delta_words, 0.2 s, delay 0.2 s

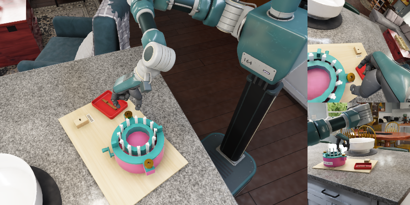R -92 582 498, 1 100 -7, -99 2 16, 33, tips 14 14 124, 15 80 125, 7 44 74, -10 41 66, -21 39 60. Base. Camera 721, 0 75 66, 100 1 0

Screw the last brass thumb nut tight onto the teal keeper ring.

R right 5 up 48 away 16 tipnear 9 cw 1 tipleft 11 open 1t500500500i500501500m500500499r500500500l500500500 B500500500
